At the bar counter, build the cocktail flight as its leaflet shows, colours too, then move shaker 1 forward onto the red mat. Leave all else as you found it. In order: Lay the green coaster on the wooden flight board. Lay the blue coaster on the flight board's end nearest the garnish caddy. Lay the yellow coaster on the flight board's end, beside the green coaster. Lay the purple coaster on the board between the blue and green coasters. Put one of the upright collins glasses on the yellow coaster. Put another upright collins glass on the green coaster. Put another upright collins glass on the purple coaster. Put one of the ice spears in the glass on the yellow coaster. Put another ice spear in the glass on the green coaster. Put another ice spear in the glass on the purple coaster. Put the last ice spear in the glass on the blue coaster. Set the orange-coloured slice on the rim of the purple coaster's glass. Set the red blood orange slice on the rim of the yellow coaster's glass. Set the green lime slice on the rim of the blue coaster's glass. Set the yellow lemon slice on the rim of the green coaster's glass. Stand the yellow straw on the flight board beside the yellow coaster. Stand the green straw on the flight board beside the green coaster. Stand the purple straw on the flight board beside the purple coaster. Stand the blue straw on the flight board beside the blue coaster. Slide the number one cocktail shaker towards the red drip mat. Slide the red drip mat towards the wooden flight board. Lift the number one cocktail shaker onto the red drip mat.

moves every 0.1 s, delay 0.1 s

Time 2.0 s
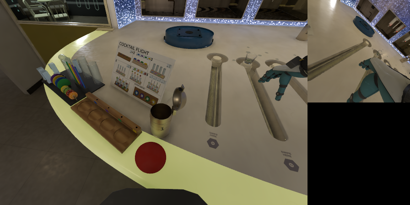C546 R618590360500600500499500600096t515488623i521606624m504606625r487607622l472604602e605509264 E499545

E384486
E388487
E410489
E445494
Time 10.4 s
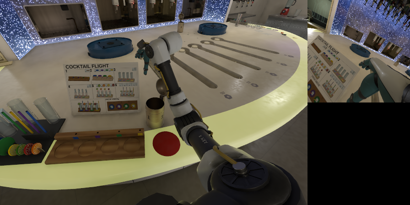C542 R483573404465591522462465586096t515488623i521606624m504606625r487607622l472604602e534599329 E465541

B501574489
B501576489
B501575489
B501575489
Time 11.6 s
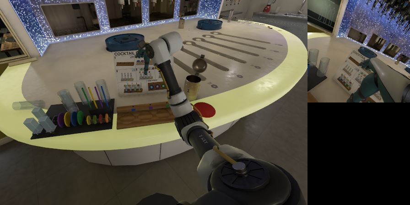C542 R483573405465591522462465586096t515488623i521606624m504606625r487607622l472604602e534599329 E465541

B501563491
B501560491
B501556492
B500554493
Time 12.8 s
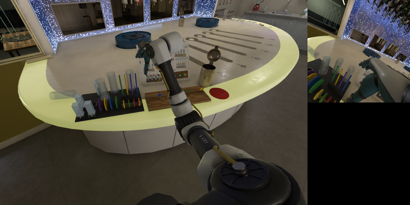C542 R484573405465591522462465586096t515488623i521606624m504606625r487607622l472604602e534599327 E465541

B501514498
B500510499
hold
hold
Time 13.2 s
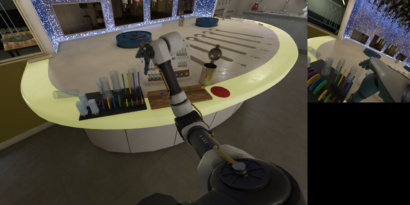C542 R484573405465591521462465586096t515488623i521606624m504606625r487607622l472604602e533599327 E465541

hold
hold
hold
hold
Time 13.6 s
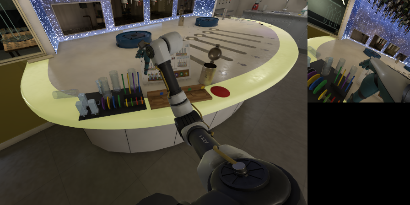C542 R483573404465591521462465586096t515488623i521606624m504606625r487607622l472604602e531599326 E465541

hold
hold
hold
hold
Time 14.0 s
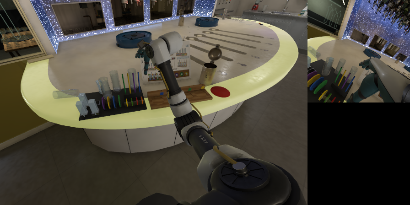C542 R483573404465591522462465586096t515488623i521606624m504606625r487607622l472604602e532599326 E465541

Rm500498500
R499498498i498500500m500481499r500489501l500498501
Ri496500500m500456485r500458494l502476507
Ri495500500m502446462r502437467l506446496
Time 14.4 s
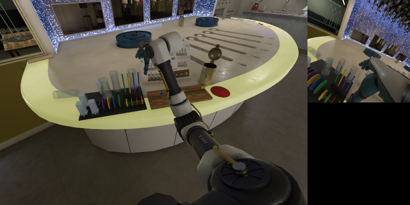C542 R483573404465591522462465586096t515488623i520606624m504593625r487598622l472602604e531599326 E465541

Rm502461457r503451448l507440468
Ri498500500m502484471r502479458l505464455
Rl501490466
Rm500499494
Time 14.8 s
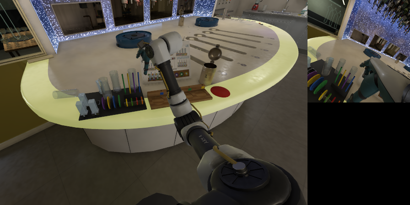C542 R483573404465591522462465586072t515488623i515605624m506544580r490539572l479538569e531599326 E465541

Rt500501500i500499500m500500495r500501495l500501495
R495502498499501500500t500505501i500496501r500501496l501501497
R487510498497501500500t500506501i500494501
R476519497494502499500
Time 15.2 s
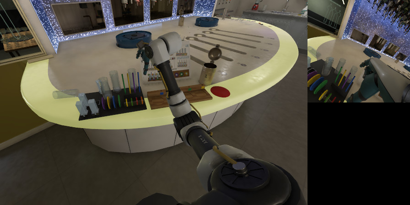C542 R482574404465591521463466586067t515491624i515602625m506544574r490540567l479539560e531599326 E465541

R467527496491504498500
R460531495489505498500
R457534495488506498500
R458535496489506499500
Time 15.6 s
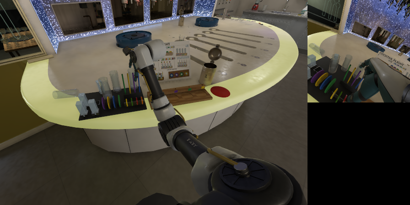C542 R469586403467594511467478592062t515494624i515599625m506544574r490540566l479539560e516601323 E465541

R459537498490505499500
R461538500491505499500
R464538503492504499500
R469535503493504499500
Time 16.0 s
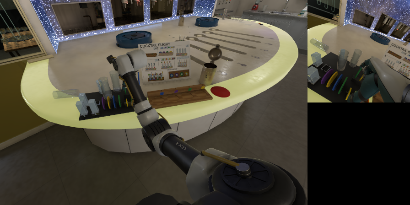C542 R454601403469595499473492596062t515494624i515599625m506544574r490540566l479539560e501601318 E465541

R477529503494503499500
R485522502496502499500
R493518500
R498512499
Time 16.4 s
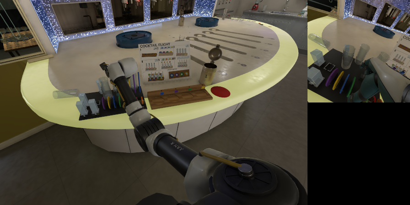C542 R445613404470595493476500597062t515494624i515599625m506544574r490540566l479539560e495598316 E465541

R501505499
hold
R500498498
hold
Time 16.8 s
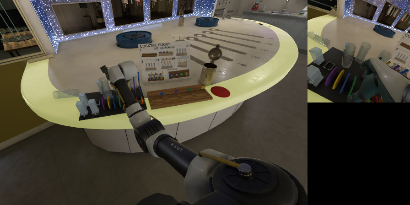C542 R445615405470595493477500597062t515494624i515599625m506544574r490540566l479539560e495599316 E465541

hold
hold
hold
hold
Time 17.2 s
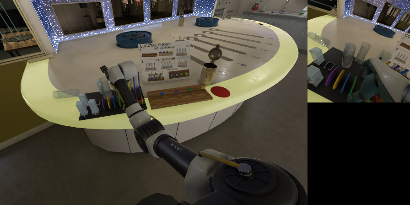C542 R445615404470595493477500597062t515494624i515599625m506544574r490540566l479539560e495599316 E465541

hold
R501498498
hold
hold
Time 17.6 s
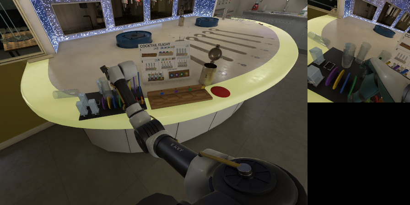C542 R445615404470595493477500597062t515494624i515599625m506544574r490540566l479539560e495600315 E465541

hold
R500506499500501500500
R500516499
R500525498
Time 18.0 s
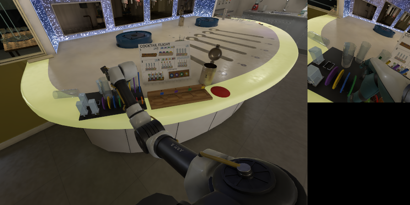C542 R446617405470595493477500597062t515494624i515599625m506544574r490540566l479539560e495600315 E465541

R501528498
R500527498
R500523499
R500519498
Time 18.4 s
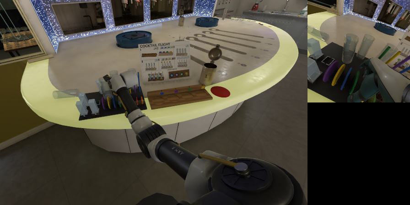C542 R446628404470595493477500597062t515494624i515599625m506544574r490540566l479539560e497604313 E465541

R500516498
R500510498
hold
hold
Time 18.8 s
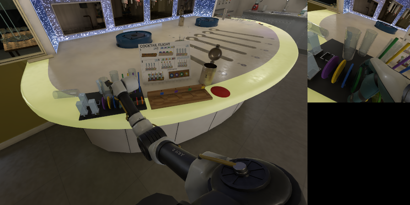C542 R446634404470595493477500597062t515494624i515599625m506544574r490540566l479539560e498606312 E465541

hold
Rt500513500i500486500
hold
Rt500512500i500494500
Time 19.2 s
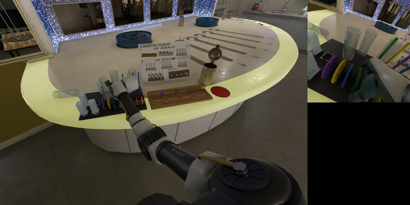C542 R446634404470595493477500597052t515501624i515592625m506544574r490540566l479539560e498606312 E465541

Rt500502501i500498501r500500499
Rt500506501i500492501m500500497r500500497l500500498
Rt500509501i500487501
Rt500510501m500500497r500500497l501500497
